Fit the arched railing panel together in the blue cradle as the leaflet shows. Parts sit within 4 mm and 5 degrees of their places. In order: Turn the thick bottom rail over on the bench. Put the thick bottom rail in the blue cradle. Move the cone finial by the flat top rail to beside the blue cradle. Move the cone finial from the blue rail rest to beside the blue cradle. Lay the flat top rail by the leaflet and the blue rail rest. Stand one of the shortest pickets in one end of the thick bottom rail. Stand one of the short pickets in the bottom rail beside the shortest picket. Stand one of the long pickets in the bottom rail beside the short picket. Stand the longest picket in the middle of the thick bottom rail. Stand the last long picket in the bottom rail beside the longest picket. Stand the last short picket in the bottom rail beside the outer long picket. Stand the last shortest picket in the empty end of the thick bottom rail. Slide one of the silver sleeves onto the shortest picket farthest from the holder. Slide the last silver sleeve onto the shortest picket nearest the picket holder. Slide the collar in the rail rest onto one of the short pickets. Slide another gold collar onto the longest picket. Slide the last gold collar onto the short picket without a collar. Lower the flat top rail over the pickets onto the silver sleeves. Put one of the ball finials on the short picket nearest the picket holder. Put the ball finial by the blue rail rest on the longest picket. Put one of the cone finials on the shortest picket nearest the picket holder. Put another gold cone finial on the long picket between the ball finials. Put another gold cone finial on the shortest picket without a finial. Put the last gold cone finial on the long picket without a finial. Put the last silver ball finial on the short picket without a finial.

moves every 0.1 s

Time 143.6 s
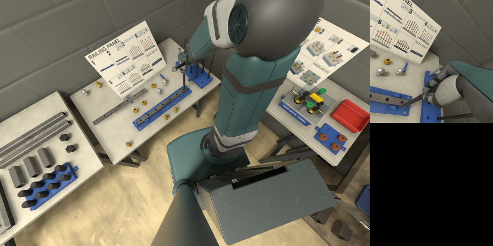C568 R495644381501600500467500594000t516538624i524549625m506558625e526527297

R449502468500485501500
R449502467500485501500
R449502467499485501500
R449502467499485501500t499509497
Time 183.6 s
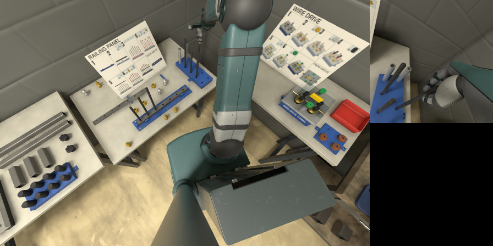C568 R521640436500600500495500600003t515535624i524554625m506554625e530543331

R500490500
R500485500
R500480500t501509497
R499475500t501510497m499495498
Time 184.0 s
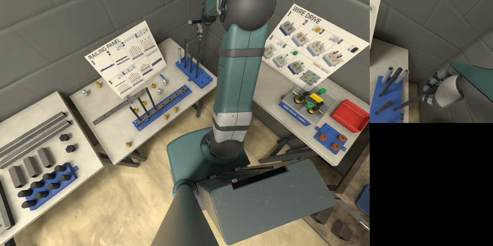C568 R521633436500600500495500600003t515535624i524553625m506553625e530542329

R497472501t501511497i498494498
R494470502501499500500t501510497
R491468504502498500500t501510497m500495498
R486467505502497500500
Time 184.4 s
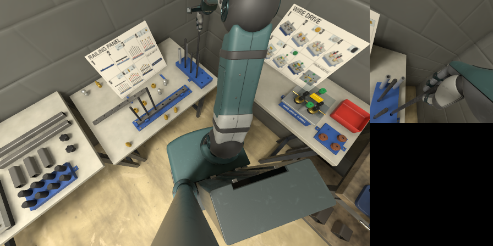C568 R518621438500600502493498600002t515536624i524554626m506553625e530539325

R480467505503496500500
R474467504504495500500
R470468502504495500500
R467471497504494501500
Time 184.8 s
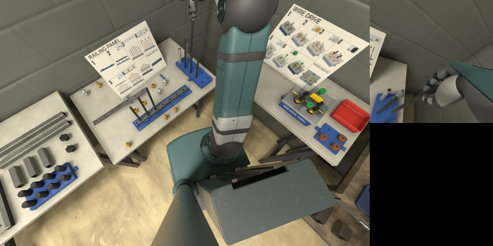C568 R508608439500600507486493599002t515536624i524554626m506553625e527538323

R465474492504494501500
R464479484504494502500
R465485476502495502500
R467491469501495502500
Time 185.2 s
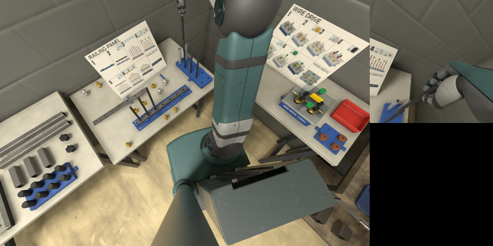C568 R495601434497599511480489597003t515536624i524554626m506553625e525534316

R469495464500494501500
R470500461499494501500
R472505459498494501500
R474509457497494500500
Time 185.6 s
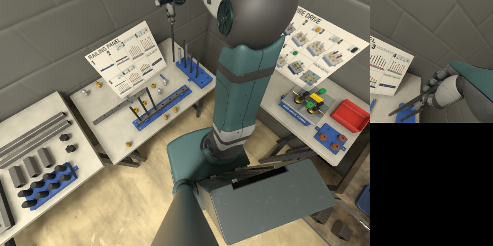C568 R483602416495599510471489595002t515536624i524554626m506553625e524530305

R475511456497493500500
R475514456497493500500
R476516457497492499500
R477519456497492499500
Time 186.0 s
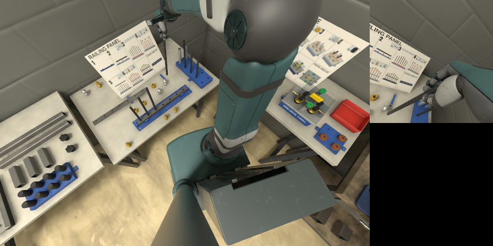C568 R474608398495600506461493592002t515536624i524554626m506553625e525527296

R478520456497491499500
R479522456497491498500
R480522457497491498500
R481523459498491498500
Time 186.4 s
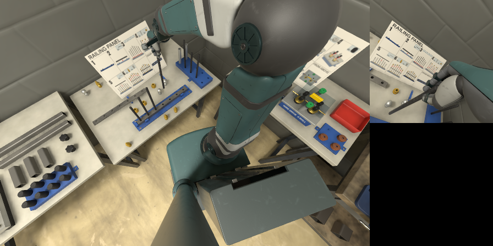C568 R466617381497600502450497586002t515536624i524554626m506553625e526526290

R483522462498491499500
R485520466498492499500
R487516471498493499500
R490512477499494499500
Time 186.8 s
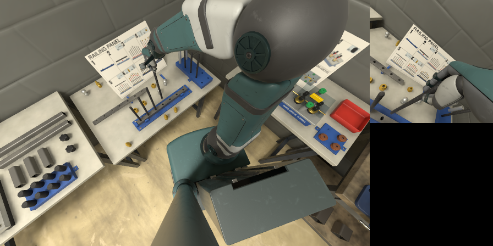C568 R461625368499600501440499580002t515536624i524554626m506553625e526526287

R493509483499496499500
R495506489499498500500
R497503493499499500500
R498501497500499500500
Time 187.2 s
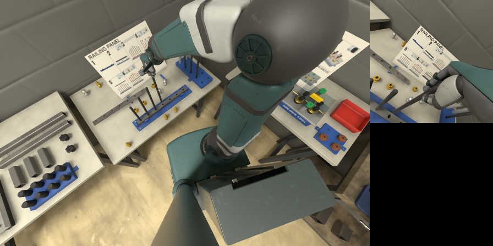C568 R460628364500600500438500578002t515536624i524554626m506553625e526526287

hold
hold
hold
R503500499
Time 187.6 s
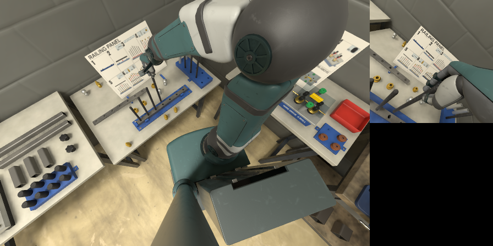C568 R459628364500600500438500578002t515536624i524554626m506553625e526526287

R505502499500501500500
R507503498
R507503498500501500500t500509497i498493497
R507502499500501500500
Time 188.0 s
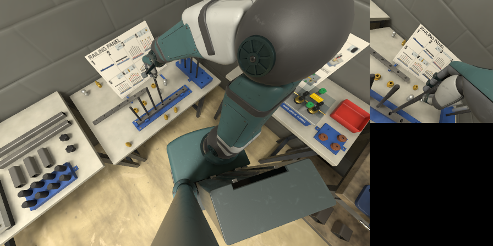C568 R462629363500600500439500579002t515536624i524553625m506553625e527525286

R505503499
R503505500
R502506500
R501506500
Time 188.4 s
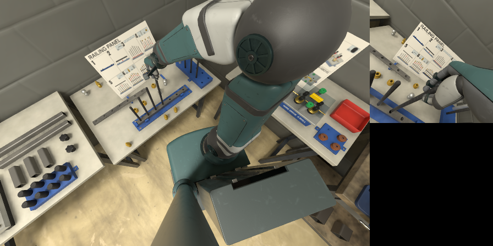C568 R463631363500600500439500579002t515535624i524553625m506553625e526526286

R501505500
hold
R500504500
hold
hold
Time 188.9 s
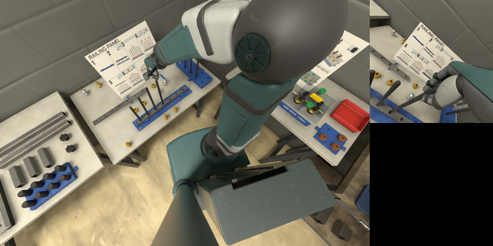C568 R463632363500600501439499579002t515535624i524553625m506552625e526526287

R501500499
R501496498
R501495498
hold
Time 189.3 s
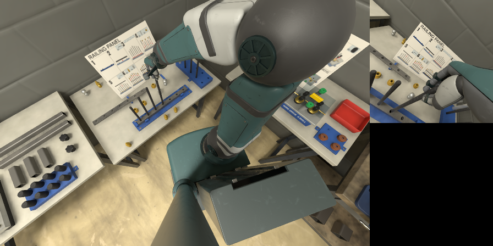C568 R463631363500600500439500579002t515535624i524553625m506552625e527525286

R500498498
hold
R500501499
R500504499
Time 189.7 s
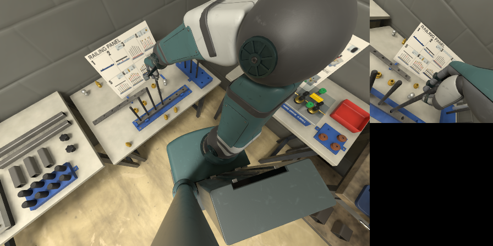C568 R463631362500600500439500579002t515535624i524553625m506552625e527525286

R500505499
R500505500
hold
hold
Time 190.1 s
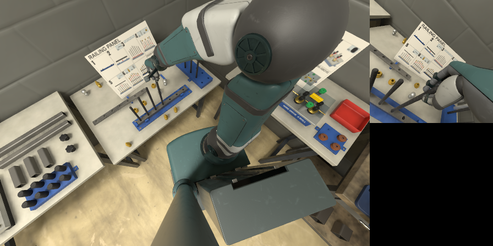C568 R463633362500600500439500579002t515535624i524553625m506552625e526526287

hold
R501503497
R501508494500499500500
R500510493
R500509493500499500500
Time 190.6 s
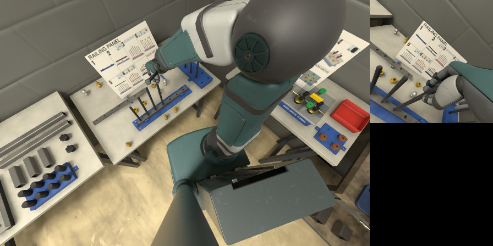C568 R463636360500600500438500579002t515535624i524553625m506552625e525526287

R500505495
hold
R500499500
hold
R500500500t500508498i499495499m500497499
Rt500503499i500498499m500499499
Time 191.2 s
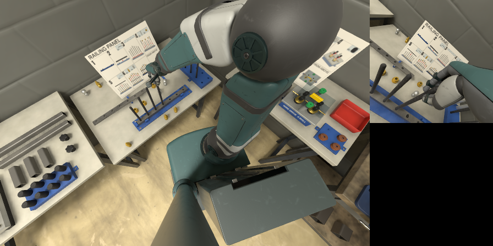C568 R464637359500600500438500578003t515535624i524553625m506552625e525526288

Rt500499500i500501500m500501500
Rt500497500i500504500m500503500
Rt500495500i500505500m500505500
Rt501485500i501516500m500518500
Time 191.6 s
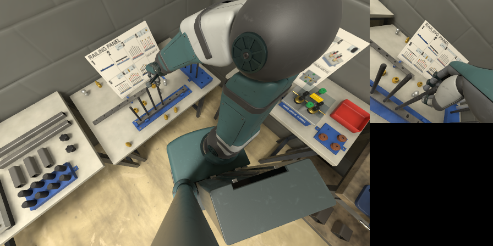C568 R463637359500600500438500578009t514532624i524556625m506556625e525526288

Rt501489500i499516500
Rt501494500i499511500m500511500
hold
Rt500501500
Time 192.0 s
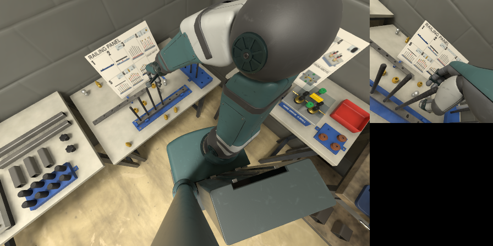C568 R463637359500600500438500578034t515522624i524571626m506571625e525526288

hold
hold
hold
R500488500t500495500i500505500m500505500
